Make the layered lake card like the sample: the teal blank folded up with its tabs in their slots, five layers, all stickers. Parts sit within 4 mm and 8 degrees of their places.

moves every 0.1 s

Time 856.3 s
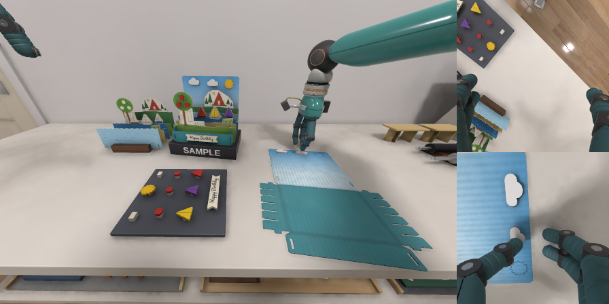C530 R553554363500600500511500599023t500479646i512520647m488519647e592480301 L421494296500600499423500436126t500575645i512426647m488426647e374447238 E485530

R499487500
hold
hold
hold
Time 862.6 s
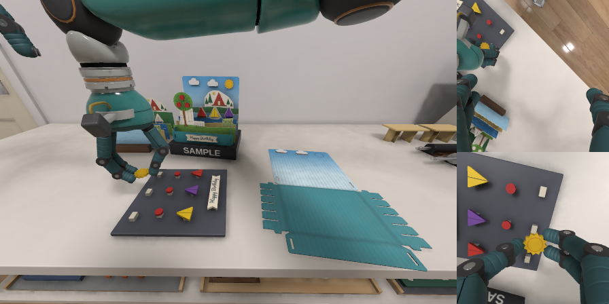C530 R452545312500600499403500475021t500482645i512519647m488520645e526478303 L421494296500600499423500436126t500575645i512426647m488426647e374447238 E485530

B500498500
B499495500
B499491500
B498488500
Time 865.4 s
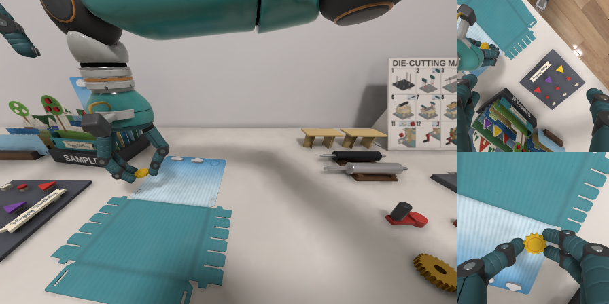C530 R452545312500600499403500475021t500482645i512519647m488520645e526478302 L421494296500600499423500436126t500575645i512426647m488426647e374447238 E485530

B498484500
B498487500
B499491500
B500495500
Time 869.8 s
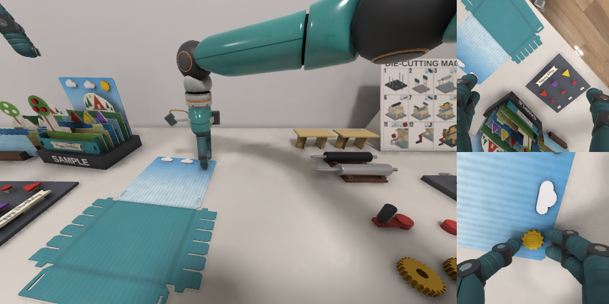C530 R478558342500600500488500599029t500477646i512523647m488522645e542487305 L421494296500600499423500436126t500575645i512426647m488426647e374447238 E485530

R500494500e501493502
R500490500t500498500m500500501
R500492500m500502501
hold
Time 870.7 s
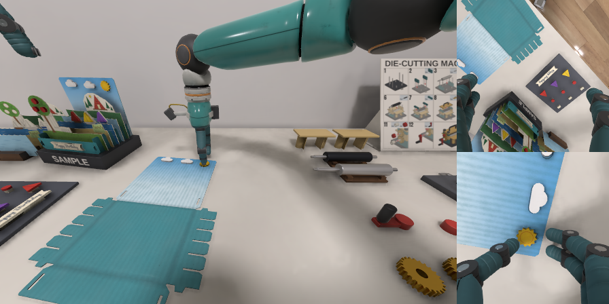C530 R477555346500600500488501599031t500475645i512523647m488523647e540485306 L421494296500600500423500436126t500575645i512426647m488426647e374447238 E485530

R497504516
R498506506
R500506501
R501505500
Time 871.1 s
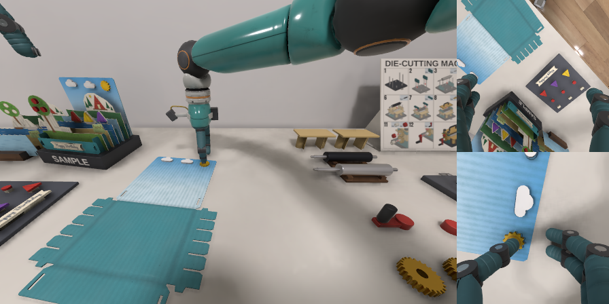C530 R476557349500600500488500599031t500475645i512524647m488523647e535485304 L421494296500600500423500436126t500575645i512426647m488426647e374447238 E485530

hold
hold
R500499500t500500501
R500494500
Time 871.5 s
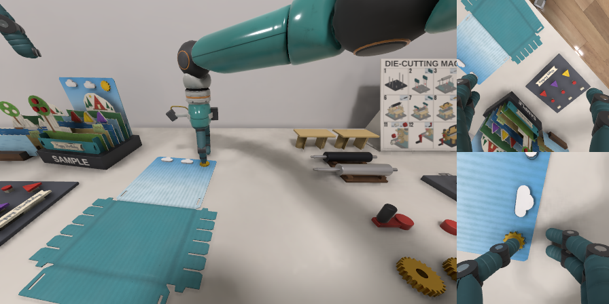C530 R476557349500600499488501599031t500475645i512524647m488523647e535485304 L421494296500600499423500436126t500575645i512426647m488426647e374447238 E485530

R500486500
R500482500
R500488500
hold
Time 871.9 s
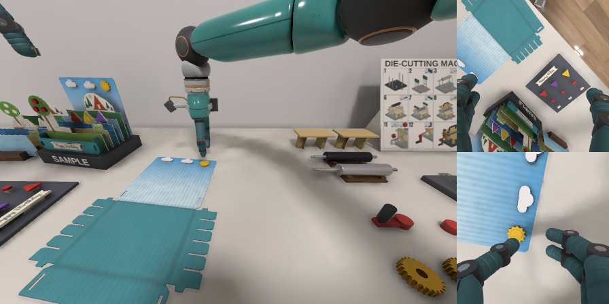C530 R476551349500600500488500599031t500475646i512524647m488523647e536483305 L421494296500600500423500436126t500575645i512426647m488426647e374447238 E485530

R500500500
hold
R502498499 L502502500500501500500t500496500i500504500m500504500
R511486494 L510515498500507500500t500492503i500506502m500506502
R522474489 L519529497500513500500t500498500i500502500m500502500
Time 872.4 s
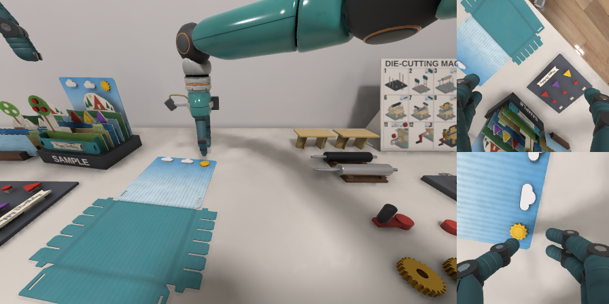C530 R478549348500600500488500599031t500475646i512524647m488523647e540482306 L423496296500600499421500439125t500571646i512429647m488429647e375449239 E485530

R531466486e547483509 L526538497500517500500t500492502i500506502m500506502
R534463484 L528542496500519500500t500502498i500499499m500499499
R535461483 L528544496500520499500t500495501i500504501m500504501
R535461483 L528544496500520499500t500504499i500497499m500497499
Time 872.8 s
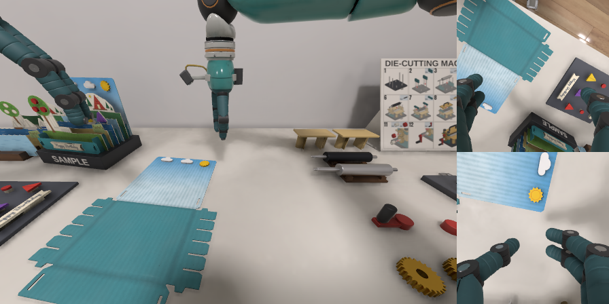C530 R492533341500600500488500599031t500475646i512524647m488523647e560474309 L434514295500600499407500463119t500568647i512432648m488432648e377458245 E485530

R535461484 L529543496501520499500t500503499
R535461484 L529543496501520499500e513522517
R535461483 L529543496500520500500t500502499
R534461483 L527542496500519500500
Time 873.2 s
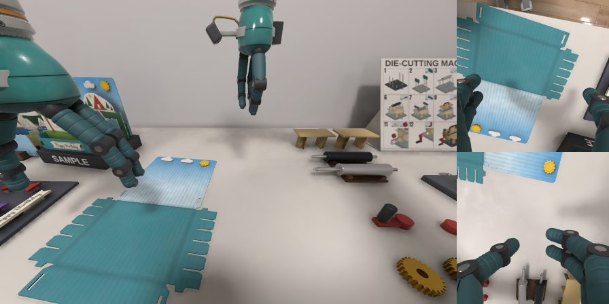C530 R508516334500600500488500599031t500475646i512524647m488523647e577466307 L447533293500600499400500493124t500571646i512430647m488430647e383468253 E485530

R534461484e533476489 L524537497501516499500
R534462484e531477487 L519529497501512499500
R532464484e529475485 L511516498500507500500
R527469487500500500500e525473484 L503505499500503500500
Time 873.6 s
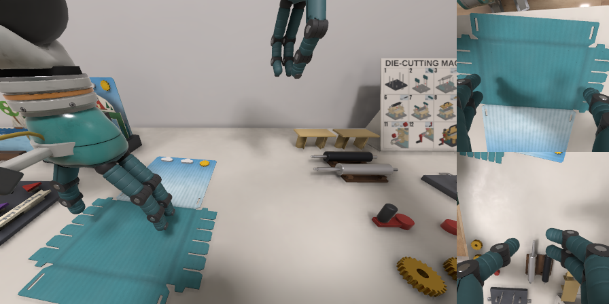C530 R522499327499600500488500599031t500475646i512524647m488523647e591456301 L455546292500600500401500512125t500571646i512430647m488430647e388476258 E485530

R516482492
hold
hold
hold
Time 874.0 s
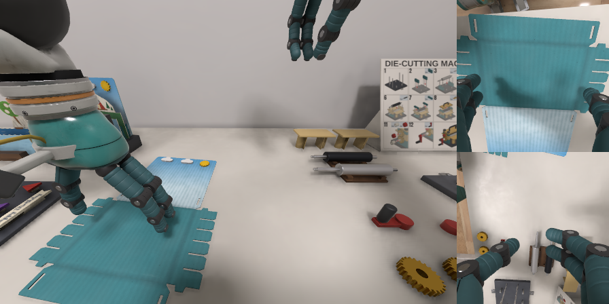C530 R526494325500600500488500599031t500475646i512524647m488523647e595452299 L455546291501600500401501513125t500571646i512430647m488430647e388476257 E485530

hold
hold
L502514502
L504527504500501500500
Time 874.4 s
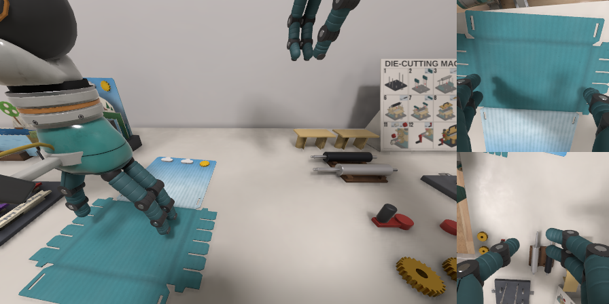C530 R526494325500600500488500599031t500475646i512524647m488523647e595452299 L456550292500600500401500513125t500571646i512430647m488430647e389477258 E485530

L503528502
L501521501
L500512500
L500504501
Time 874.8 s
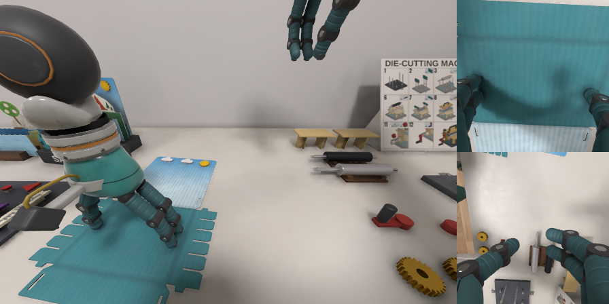C530 R526494325500600500488500599031t500475646i512524647m488523647e595452299 L456558293500600500401500514125t500572645i512430647m488430647e390483258 E485530

L501501508
L502500516
L502500519
L502501519
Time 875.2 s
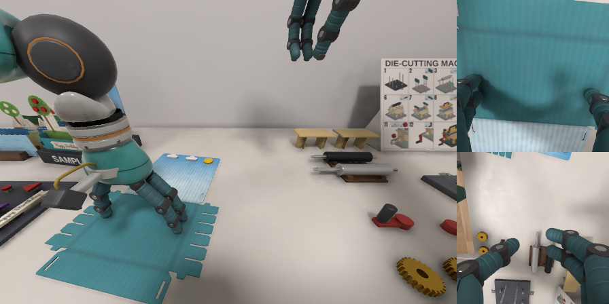C530 R526494325500600500488500599031t500475646i512524647m488523647e595452299 L457558299500600500401500514125t500572645i512430647m488430647e393483260 E485530

L503500519
L503500518
L501501511
L500500504
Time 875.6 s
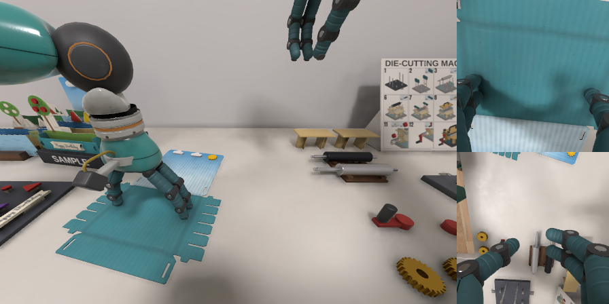C530 R526494325500600500488500599031t500475646i512524647m488523647e595452299 L458558305500600500401500514126t500572645i512429647m488429647e397483263 E485530

L500496500
L500491500t500499501
L500482500t500499500
L500475500
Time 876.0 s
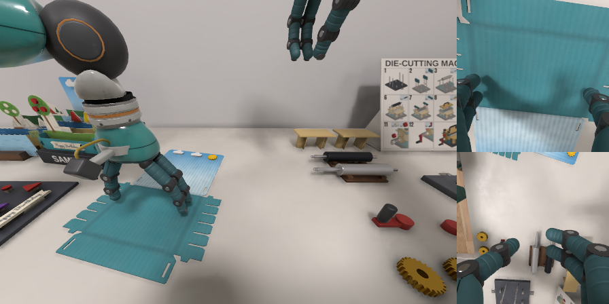C530 R526494325500600500488500599031t500475646i512524647m488523647e595452299 L458552305500600500401500514125t500571646i512429647m488429647e396481263 E485530

L500471500e497481501
L500473500t500501500
L500483500
hold
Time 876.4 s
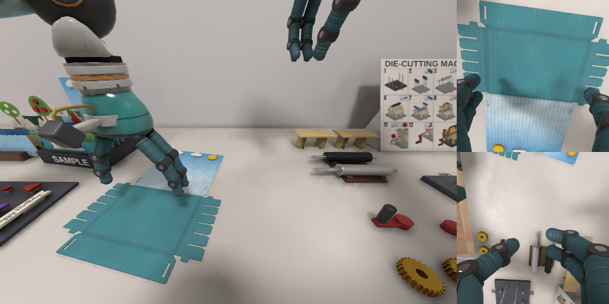C530 R526494325500600500488500599031t500475646i512524647m488523647e595452299 L458543305500600500401500514125t500572645i512429647m488429647e395475263 E485530

hold
hold
hold
hold
L500500500t500501500i500498500m500498500
Lt500502500i500497500m500497500
Lt500503500
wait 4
Rm500501500
Rt500493502i500507502m500508502
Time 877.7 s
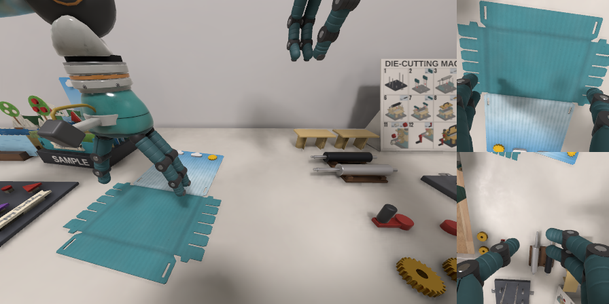C530 R526494325500600500488500599031t500475646i512524647m488523647e595452299 L458543305500600500401500514126t500575645i512426647m488426647e395475263 E485530

Rt500477505i500524504m500524504
Rt500462502i500538502m500535502
Rt500459497i500538498m500541497
Ri500529495m500529496
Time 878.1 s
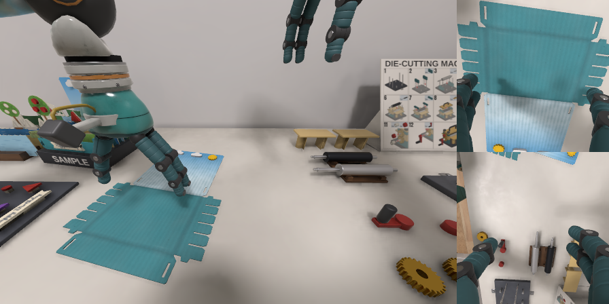C530 R526494325500600500488500599100t500440649i512558650m488557650e595452299 L458543305500600500401500514126t500575645i512426647m488426647e395475263 E485530

Rt500484496i500516496m500517496
hold
hold
R491508496500488500500t500505500i500496500m500496500 L496501501500488500500t500496500i500504500m500504500
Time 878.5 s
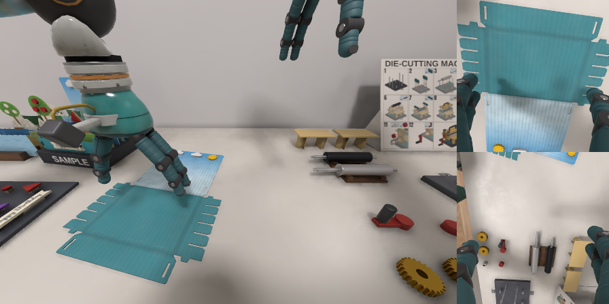C530 R526494325500600500488500599126t500424645i512573647m488574646e595452299 L458543305500600500401500514126t500575645i512426647m488426647e395475263 E485530

R482517493500475500500t500513500i500488500m500487500 L492502501500475499500t500488500i500512500m500512500
R477522491500469500500t500512500i500488500 L489504501499468499500t500488500
R475523490500466500500t500510500i500489500m500489500 L488504502499466500500t500490499i500510499m500510499
R474524489500465500500t500507500i500489500m500489500 L489504502499465500500t500493499i500510499m500510499
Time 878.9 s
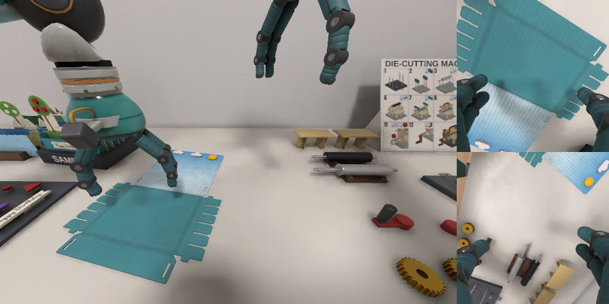C530 R517503321500600500447500585105t500438646i512560647m488560647e589457303 L454544305501600500405501470106t500562646i512439647m488439647e392477261 E485530

R474525489500465500500t500506500i500489500m500488500 L489503502499465499500t500494500i500510500m500510500
R474524489500465500500t500505500i500489500m500488500 L489504501499465499500t500494500i500511500m500511500e493501494
R474524489500465500500t500506499i500489497m500488496 L488504502499465500500t500493500i500512498m500512498
R475524489499465500500t500508499i500489492m500488491e479511507 L489503502499466500500t500492500i500511495m500511495
